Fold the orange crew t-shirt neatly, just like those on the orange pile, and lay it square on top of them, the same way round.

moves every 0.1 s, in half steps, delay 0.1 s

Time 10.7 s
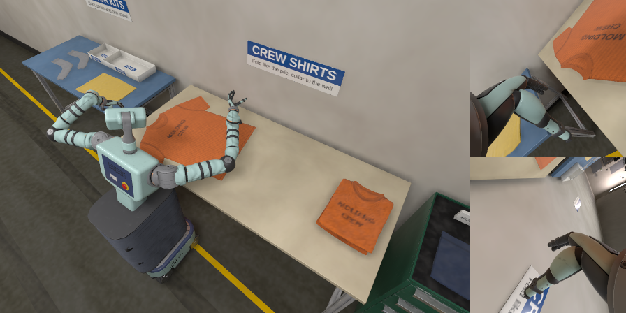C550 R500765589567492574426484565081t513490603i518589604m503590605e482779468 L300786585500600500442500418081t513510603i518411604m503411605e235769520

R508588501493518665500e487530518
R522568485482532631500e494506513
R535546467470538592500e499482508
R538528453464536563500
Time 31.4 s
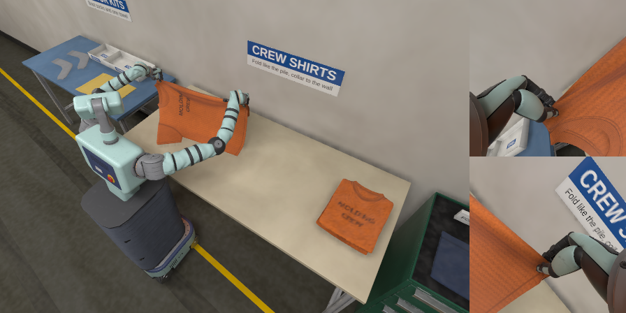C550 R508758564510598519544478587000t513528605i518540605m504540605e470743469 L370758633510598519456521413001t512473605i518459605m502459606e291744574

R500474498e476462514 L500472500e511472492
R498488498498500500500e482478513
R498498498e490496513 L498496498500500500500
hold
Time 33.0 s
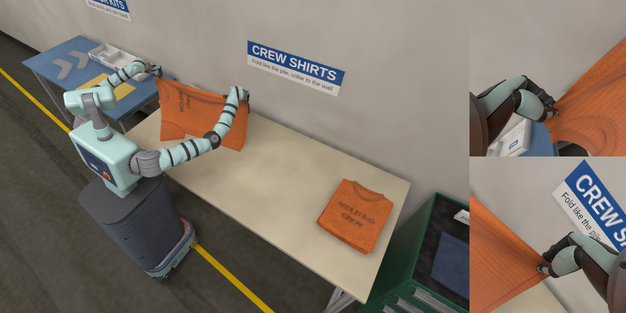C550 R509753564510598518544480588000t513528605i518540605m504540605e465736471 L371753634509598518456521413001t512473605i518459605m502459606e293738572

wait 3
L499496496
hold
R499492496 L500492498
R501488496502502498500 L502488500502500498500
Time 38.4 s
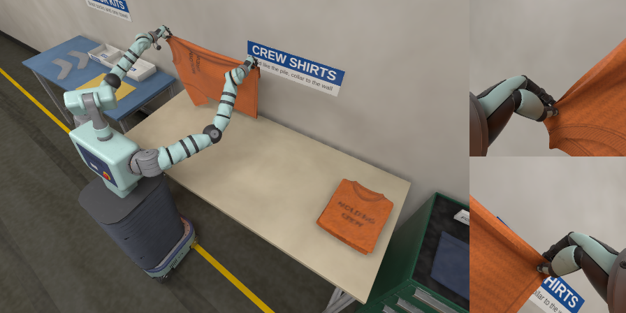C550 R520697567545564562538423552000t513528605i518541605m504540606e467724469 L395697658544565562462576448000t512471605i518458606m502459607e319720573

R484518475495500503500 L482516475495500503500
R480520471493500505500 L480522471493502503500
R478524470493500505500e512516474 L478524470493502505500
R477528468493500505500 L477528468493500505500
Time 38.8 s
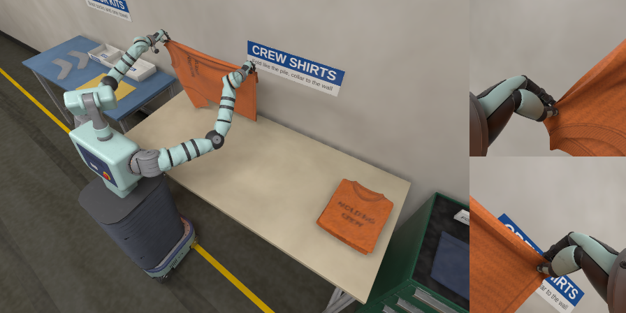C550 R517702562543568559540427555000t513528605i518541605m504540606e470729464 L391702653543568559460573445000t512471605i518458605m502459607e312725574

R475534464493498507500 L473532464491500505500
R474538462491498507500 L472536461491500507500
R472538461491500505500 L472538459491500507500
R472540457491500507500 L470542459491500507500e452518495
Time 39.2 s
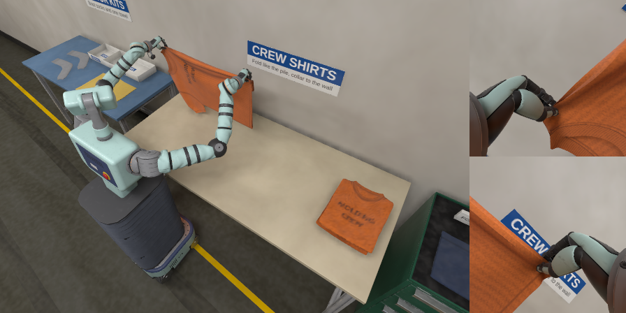C550 R511710555540573556543432559000t513528605i518541605m504540606e473735456 L386710646539573556457568441000t512471605i518458605m502459607e303730574

R470544455491500507500 L468544457491500507500
R467546454491500507500 L468546455491502507500
R467548452491500509500 L467548454489502506500
R467552452491500509500 L465550452489500506500
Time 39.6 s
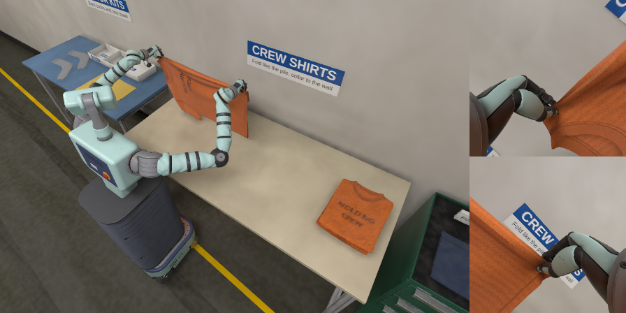C550 R505720546537578551546437563000t513528605i518541605m504540606e475741446 L379720637536578551454562437000t512471605i518458605m502459607e292734572

R467552452489500506500 L465552452491500507500
R467552452489498506500 L467552452489500506500
R467554452491498509500 L467552452489500506500
R467554450491500509500 L465554452491500507500
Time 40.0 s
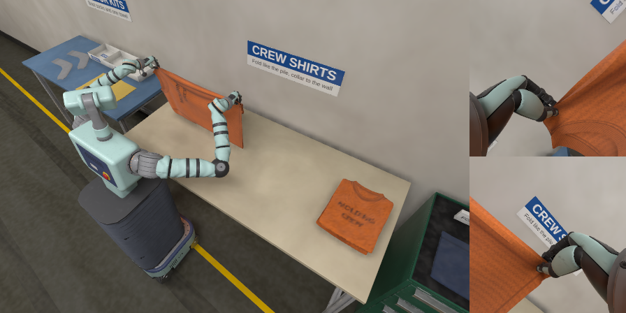C550 R497732535533583545549444567000t513528605i518541605m504540606e475747436 L372733626532583545452556433000t512471605i518458605m502459607e281738569

R467552452491500507500 L465554452491500507500
R467554454491500507500 L467552454491500507500
R468554455491500507500 L468552457491502507500
R470550457491500505500 L470552457491502507500
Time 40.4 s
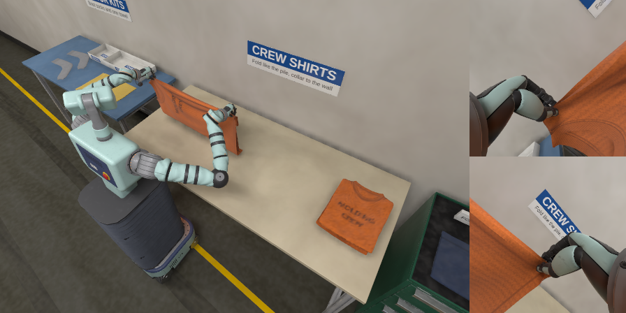C550 R490743526529586541551450570000t513528605i518541605m504540606e474751424 L365744617529587541450550430000t512471605i518458605m502459607e270739564

R472550459493500505500 L470550459493500505500
R474548460493500505500 L472546461493500505500
R474546462493500505500 L474546462493500505500
R475542466495500505500 L475542466495500503500e474496482
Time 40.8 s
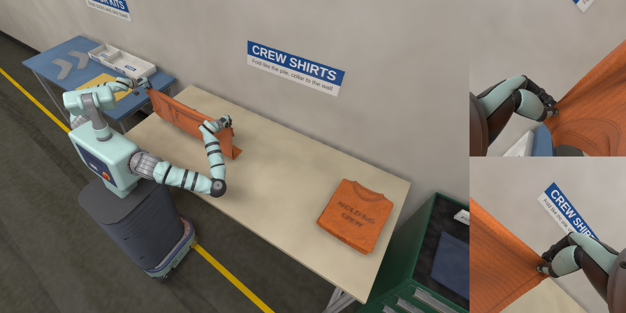C550 R483757516526590536553456573000t513528605i518541605m504540606e472754415 L358757607525590535447543427000t512472605i518458605m502459607e262740559

R479538468495500503500 L477538468495500503500
R480536471495500503500 L478536470495500503500
R482532473 L482532475
R484528475498500502500 L483528477498500502500
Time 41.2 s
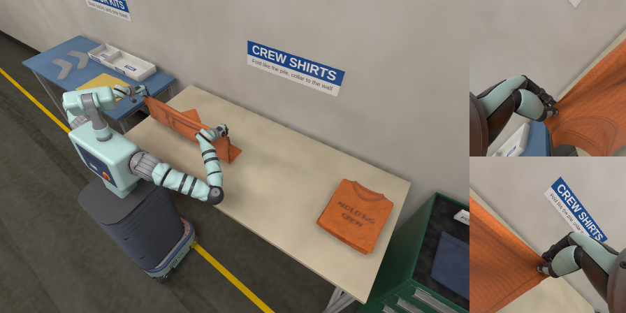C550 R478766509523592533554460574000t513528605i518540605m504540606e469757407 L353767600523592533446540426000t512472605i518458605m502459607e256740555

R487524480496500501500 L485524479496500501500
R488520484 L489518482
R492514487 L490514486
R495506491 L493508491500500502500
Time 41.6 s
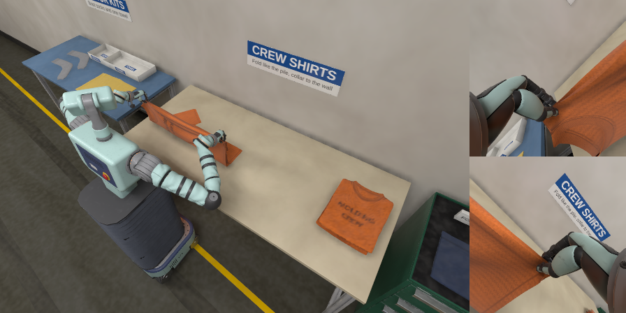C550 R475772505523592531554461575000t513528605i518540605m504540606e467760403 L350773596523592531446538425000t512472605i518458605m502459607e253741552

R497500495
hold
hold
hold
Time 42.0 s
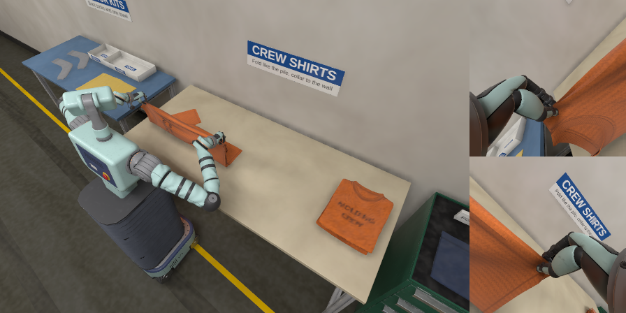C550 R474774504523592531554462575000t513528605i518540605m504540606e466760402 L349774595522593531446538425000t512472605i518458605m502459607e253741552

hold
R500496498 L500496500
hold
R500498498 L500496500
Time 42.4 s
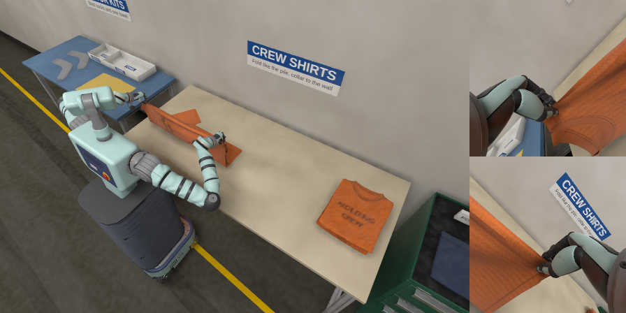C550 R474774504522592531554462575000t513528605i518540605m504540606e466760402 L349774595522593531446538425000t512472605i518458605m502459607e253741552

hold
hold
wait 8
R497502495498500502500 L495502495498500502500
R493506491 L493508491
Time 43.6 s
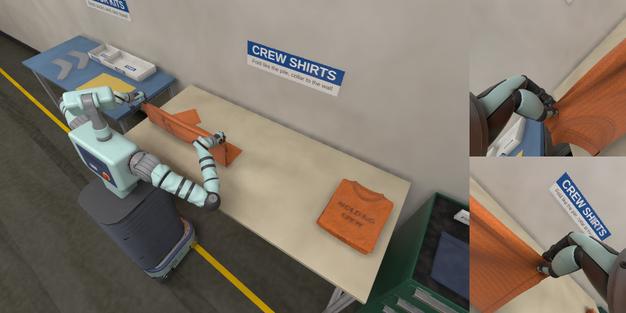C550 R475774504522592531554462575000t513528605i518540605m504540606e466760402 L349774595522593531446538425000t512472605i518458605m502459607e253741552

R492510487495500503500 L490512486496500501500
R489516482495500505500 L489514482495500503500
R485520479495500505500 L487518480495500505500
R485522478493500505500 L483522477493500505500
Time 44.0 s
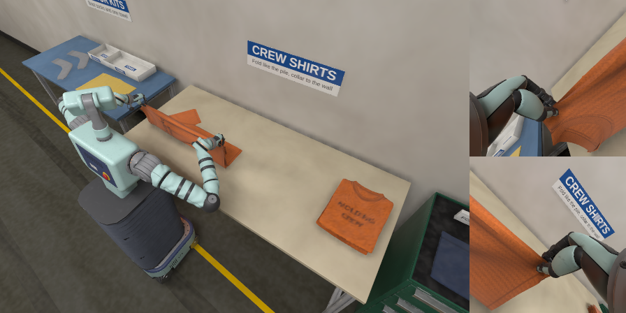C550 R473776502520594528555465576000t513528605i518540605m504540606e465760400 L348777593520594528445535424000t512472605i518458605m502459607e252741551

R484526475491500505500 L482526475491500505500
R480530471491500505500 L480530473491500507500
R479534468493500505500 L477534468493500507500
R477536466493500505500 L475536466493500505500
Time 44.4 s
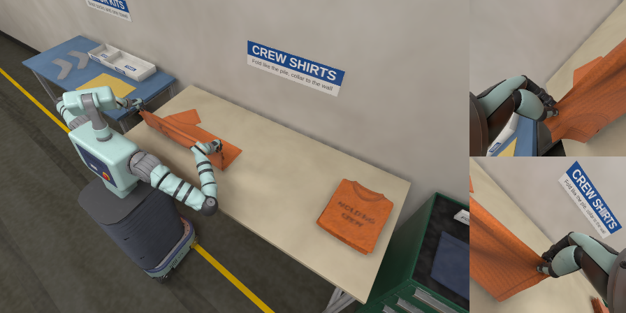C550 R469783497517596523556471577000t513528605i518540605m504540606e463761396 L344783588517596523444529422000t512472605i518459605m502459606e249740549

R475536464493500505500 L475538464493500505500
R473538464493500505500 L475538464493500505500
R474542462 L473540464
R474544462e470506461 L472542461
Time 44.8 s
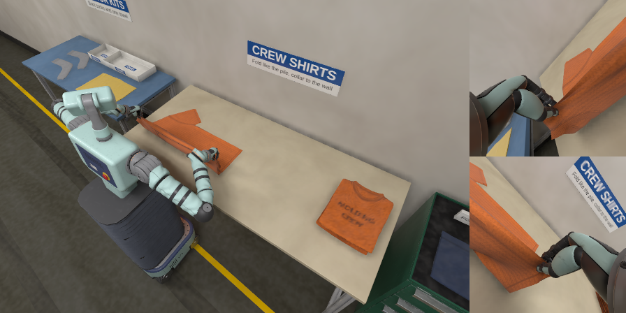C550 R463793488513598518558478579000t513528605i518540605m504540606e459762389 L338793579512598518443521421000t512472605i518459605m502459606e246741545

R472542461e466506460 L472542459
R474542460e455516461 L472542461
R474544460e443528461 L474542462
R474542462e443524461 L474542462
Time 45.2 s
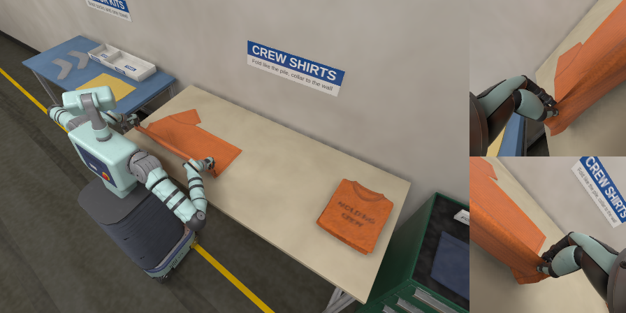C550 R457803480512598518558478579000t513528605i518540605m504540606e450765380 L332803571512598517443521421000t512472605i518459605m502459606e241745537

R475538464e453510466 L475540464
R477536466e458504469 L475536466
R477532468 L477532468
R479530468 L479530468
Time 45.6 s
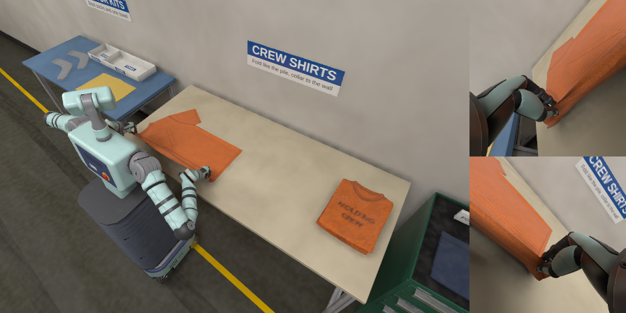C550 R451812472513598518558478579000t513528605i518540605m504540606e438768372 L326813563512598517443521421000t512472605i518459605m502459606e237750529

R480528471505500497500 L478526470505500497500
R480524473509500493500 L480522473509500493500e486516449
R482518475511500492500 L484518475511500494500e486516449
R485514478511500492500 L485514479511500494500e489516450
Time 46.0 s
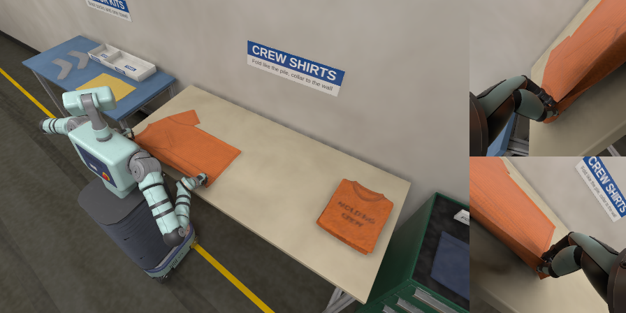C550 R447819466515597521557474578000t513528605i518540605m504540606e428768365 L321819557515597520443525422000t512472605i518459605m502459606e234753519

R491512482509500493500 L488510484509500493500e493514454
R494508489507500497500 L492508489507500495500e495510465
R497504495502500498500 L497504495
R500500498
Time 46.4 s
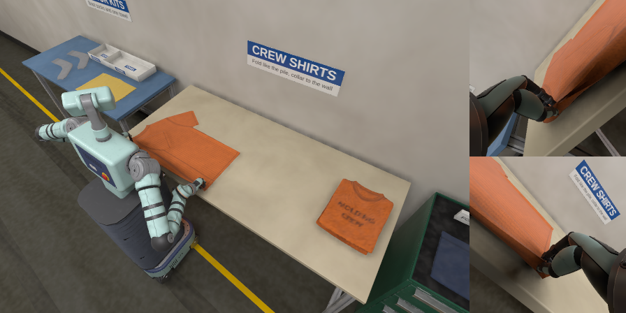C550 R444822462520594528555466576000t513528605i518540605m504540606e417768361 L319822553519594527445534424000t512472605i518459605m502459606e232756510

hold
L500498500
hold
hold
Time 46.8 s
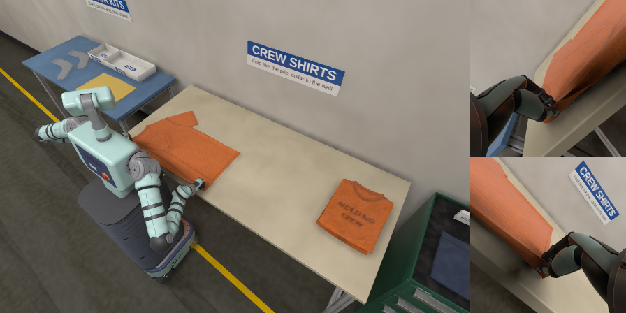C550 R444822462520594528555466576000t513528605i518540605m504540606e417768361 L319822553519594528445534424000t512472605i518459605m502459606e232756509

R502498502 L502498500500500498500
hold
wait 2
Rt503531486i497482491m501492495 L502500502t504471486i498518491m502510494
R500500500t501513495i499499498m500506499 Lt502487495i499502498m501496499
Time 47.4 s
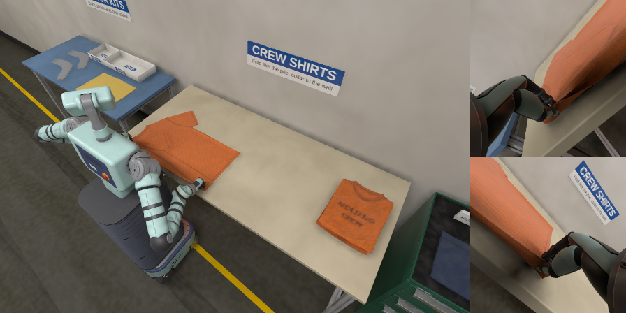C550 R444822462520594528555466576000t513528605i518540605m504540606e417768361 L319822553520594528445534424000t512472605i518459605m502459606e232757509

Rt500492500i500518501m500517501 Lt501508499i500482501m500481499
Rt500484500i500522501m501521501 L500498500t501516500i500478500m501480500
R502498500t500481499i499523499m501517499 Lt500519500i500480499m501483499
Rt500488499i500514498m501512499 Lt500512500i500488499m501489499
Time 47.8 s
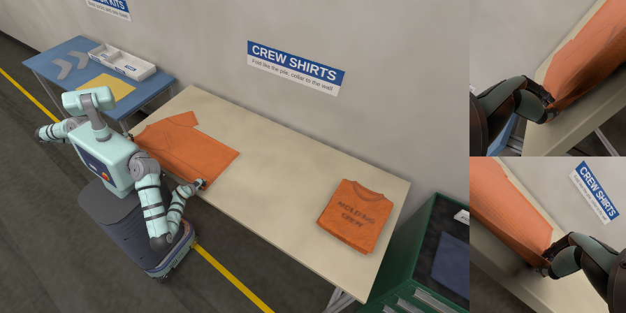C550 R444822462520594528555466576017t513524605i518553607m503554606e417769361 L319822553520594528445534424019t513476604i518445606m503444606e232757509

Rt500496499i500506499 Lt500504500i500495500m500495499
R502496498i500501500 L498496500i500499500
R509488491498500502500 L491488505498500502500
R519480485495500503500 L482480511495500503500
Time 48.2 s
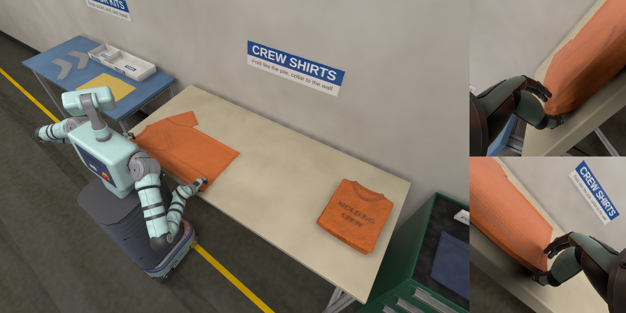C550 R444822462520594528555466576041t513512604i518566605m504565605e417768361 L319822553520594528445534424041t513488604i518434605m504434605e232757509

R525474484493500505500 L477474519493500505500
R528470486493500505500 L478470523493500507500
R531468499491500507500 L483468530491500509500
R531468511489500508500 L489468535489500508500
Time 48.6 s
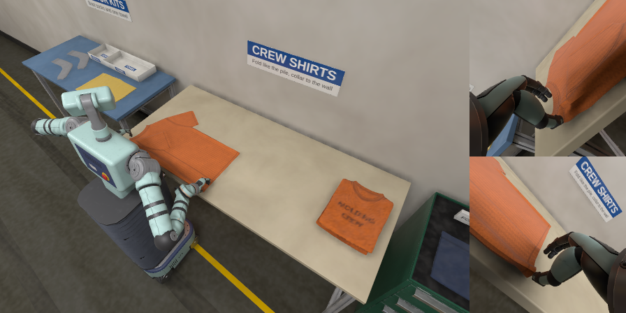C550 R449817458517596524556471577041t513512604i518566605m504565605e425760359 L314817557517596523444529423040t513487605i518435605m503434605e230746515

R533468521487500508500 L498468540489500508500e520428570
R537470526487500508500e583460539 L507470546488500510500
R542472527487500508500 L515472547488500510500
R542476529489500508500 L521476546489500508500
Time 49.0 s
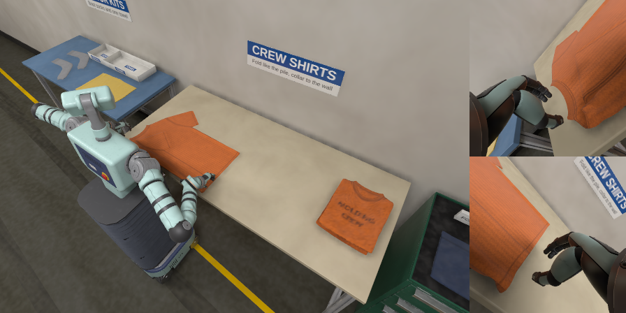C550 R456811462510598515558482580041t513512604i518566605m504566605e442751365 L313811565510598514442518421040t513487605i518435605m503434605e235730529

R538478528491500509500 L522478542489500506500
R531484521491500507500 L519484533491498507500
R517490511 L511490520
R504494503
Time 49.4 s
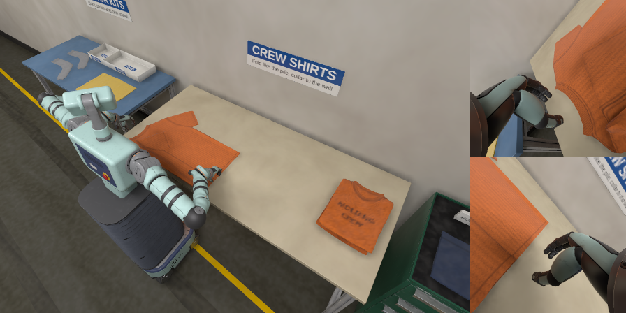C550 R465807467504600506559493581041t513512604i518566605m504566605e455743375 L317807574504600506442507419040t513487605i518435605m503434605e241724540

hold
hold
hold
hold
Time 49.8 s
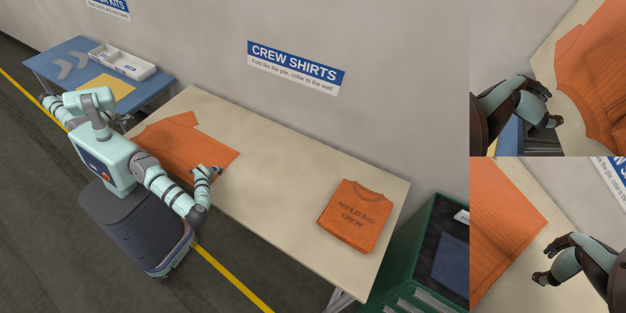C550 R465806468504600506558493581041t513512604i518566605m504566605e456742375 L318807575504600506442507419040t513487605i518435605m503434605e242724540

R502498502 L503500492t500494500i500505500m500505500
R503496505 L508504485
R503496507 L513508480m500505500
R505498509 L516510476498502500500t500495500i500504500m500505500
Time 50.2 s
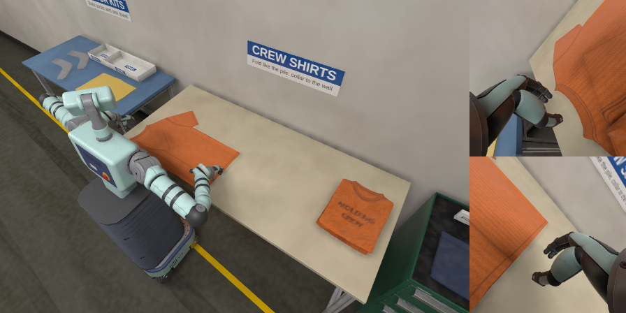C550 R466806469504600506558493581041t513512604i518566605m504566605e456743376 L319807574504600506442507419033t513484605i517438605m504438605e241726540

R506498511 L516514472498502502500t500496500i500504500m500505500
R506498513 L516518472498500502500t500496500i500504500m500505500
R506496515 L516520472498500502500t500495500i500504500m500505500
R507496517 L516522472498500502500t500495500i500504500m500505500
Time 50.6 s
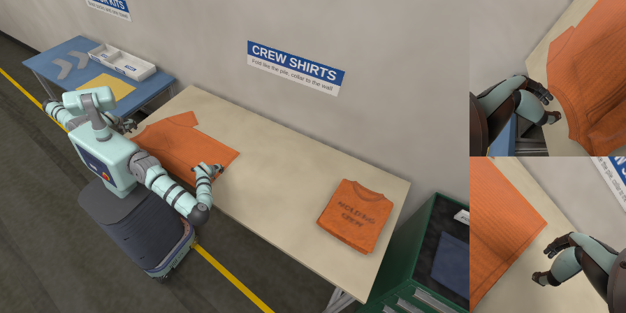C550 R467806471504600506558493581041t513512604i518566605m504566605e457744378 L323811568503600504441505419023t513479605i517443605m504444605e241736539

R509496520500500502500 L514524474498500502500t500496500i500504500m500505500
R509496522 L512524477498500502500t500495500i500504500m500505500
R511498522498500500500 L507522479496500501500t500495500i500504500m500504500
R511498522 L503522480496500501500t500495500i500505500
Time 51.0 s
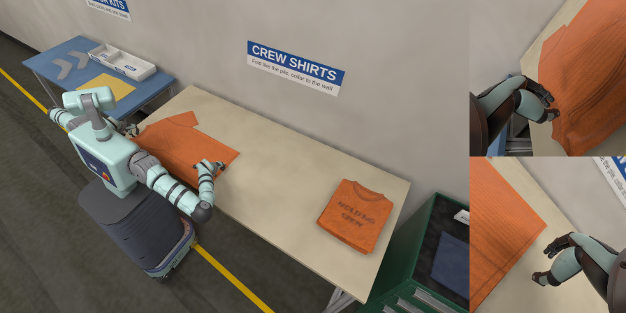C550 R469806476503600505559494581041t513512604i518566605m504566605e460747382 L326817562501600503441503419013t513474605i517447605m504450605e242748537

R511496524 L502518486498500502500t500497499i500502500
R512496526 L500514488498500502500t501488495i500508497m500505498
R512496528500500502500 L494508485t500497499i500502499m500501499
R514496528 L489500482t500492498i500505499m500502499
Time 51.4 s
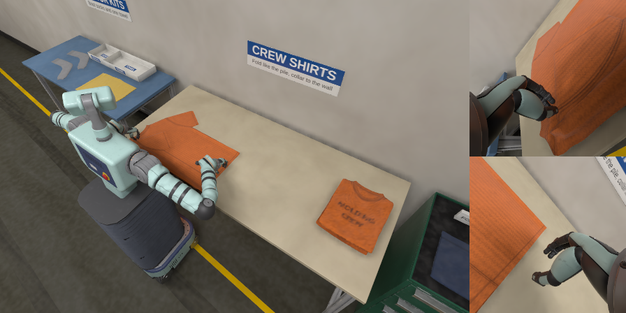C550 R472806482503600504559494581041t513512604i518566605m504566605e462751387 L326822559500600500441500419002t514467603i517452605m504453605e242753536

R514496528 L485498479t501489496i499507498m500503499
R512498530500500500500 L483498477t501486494i499509496m500504498
R514496530 L482498473t499507502i500498501m500497501
R514496530 L480500473m500496502
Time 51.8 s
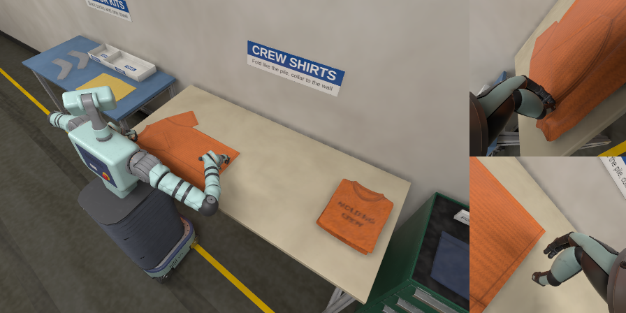C550 R475806488502600504559496581041t513512604i518566605m504566605e465754394 L324823555500600500441500419000t513461602i517455604m503456603e240752533

R514496530500500500500 L480500473
R516496531 L482498475m500499501e490486488
R516496531500500502500 L485498478e491486493
R514496530 L487500482
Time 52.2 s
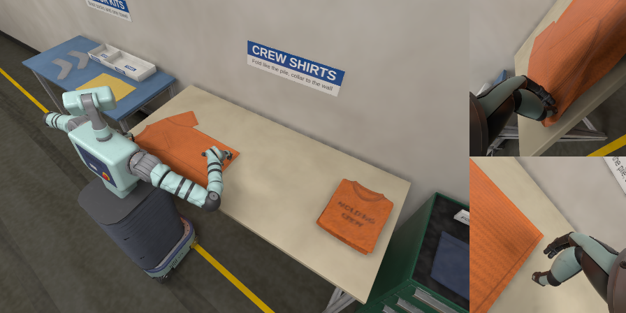C550 R479806496502600503559496581041t513512604i518566605m504566605e467758401 L319823549500600500441500419003t512468604i517453605m503452605e237749529

R514496530498500500500 L492502489
R514498528 L495500495
R514496528 L491488507498500502500
R512496528 L485474518495500503500
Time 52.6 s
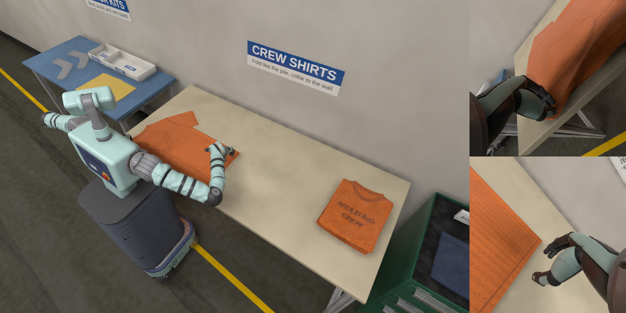C550 R482806502501600502559498581041t513512604i518566605m504566605e468760408 L318823547500600500441500419004t512469604i517453605m503452605e236748528

R512496526 L482468526
R514496526500500500500 L485466530498500502500
R512496524 L498464542
R511498524 L510466556
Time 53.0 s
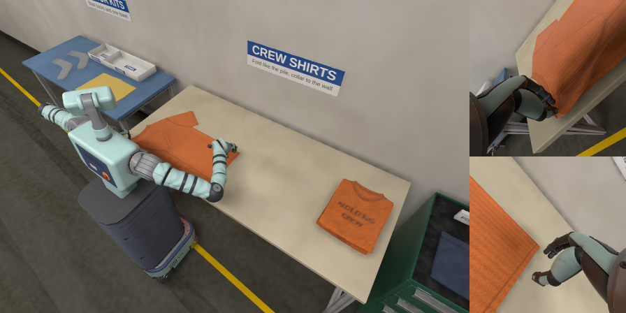C550 R485806509501600502559498581041t513512604i518566605m504566605e469762415 L314817552498600497441497419004t512469604i517453605m503452605e237735534

R509498522500500500500 L524468556
R509496522 L535468550
R509496518500502500500 L542470543
R508496515 L545472539
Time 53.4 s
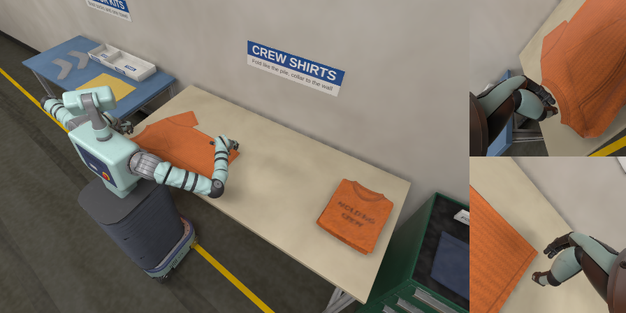C550 R488806515501600501559499581041t513512604i518566605m504566605e469763421 L320811564498600497441496419004t512469604i517453605m503452605e241730540

R506496515500500500500 L547474539502500498500
R508496513 L549478538504500499500
R506498511500500500500 L547480536504500499500
R505498509 L544482533
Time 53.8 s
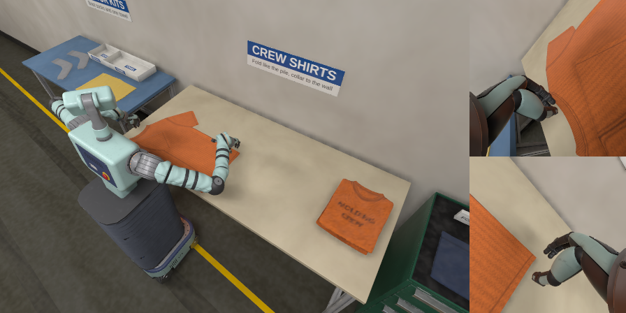C550 R490806518500600501559499581041t513512604i518566605m504566605e469763425 L330806574498600498441497419004t512469604i517453605m503452605e247739546

R503496507500500500500 L538486526503500496500
R503496505 L533490521
L519494511502500498500
hold
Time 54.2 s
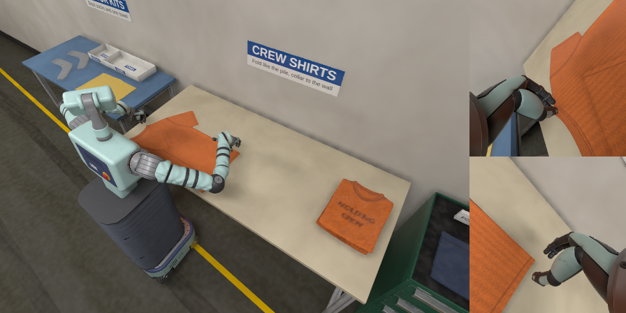C550 R491806520500600500559500581041t513512604i518566605m504566605e469764427 L338803580499600499441499419004t512469604i517453605m503452605e253746550

hold
L498496498
hold
hold
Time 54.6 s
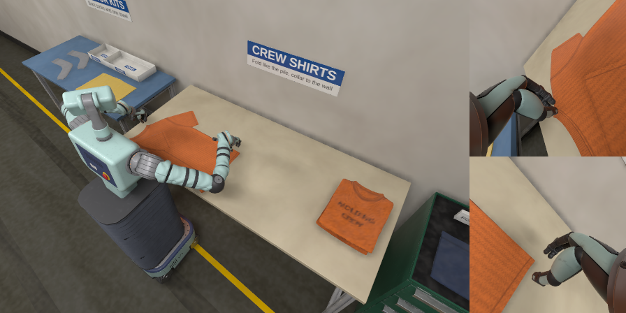C550 R491806521500600500559500581041t513512604i518566605m504566605e469764427 L340803581500600500441500419004t512469604i517453605m503452605e253746551

hold
R496496497
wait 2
R500498498
hold
R500498500t500501500 L504498501t501506500i500494500m500494500
